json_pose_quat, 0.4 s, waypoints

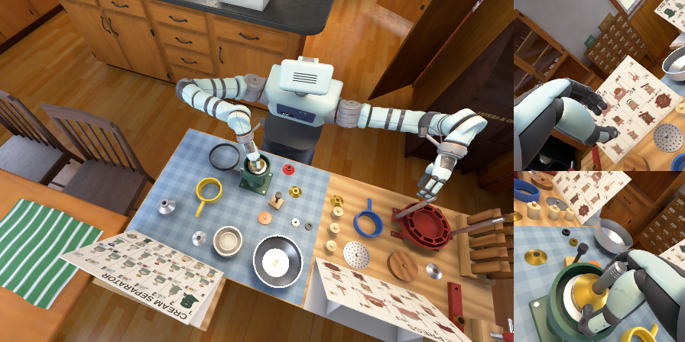R 516 -73 170, -13 20 -97, 86 50 -1, 35, tips 13 7 93, 13 72 94, 5 38 55. L 537 443 360, 33 -3 -94, -94 7 -34, 28, tips 13 -19 105, 20 -60 105, 6 -60 106. Base. Camera 962 53 970, -45 -13 -88, -33 94 3
{"right": {"position": [0.516, -0.073, 0.170], "rotation": [0.107, -0.495, -0.861, -0.056], "gripper": 0.035, "thumb": [0.013, 0.007, 0.093], "index": [0.013, 0.072, 0.094], "middle": [0.005, 0.038, 0.055]}, "left": {"position": [0.537, 0.443, 0.360], "rotation": [0.116, -0.669, 0.724, -0.125], "gripper": 0.028, "thumb": [0.013, -0.019, 0.105], "index": [0.020, -0.060, 0.105], "middle": [0.006, -0.060, 0.106]}, "base": [0.000, 0.000, 0.000]}

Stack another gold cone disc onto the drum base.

{"right": {"position": [0.516, -0.073, 0.229], "rotation": [0.106, -0.495, -0.861, -0.056], "gripper": 0.038, "thumb": [0.012, 0.005, 0.096], "index": [0.013, 0.074, 0.096]}, "left": {"position": [0.538, 0.443, 0.360]}}
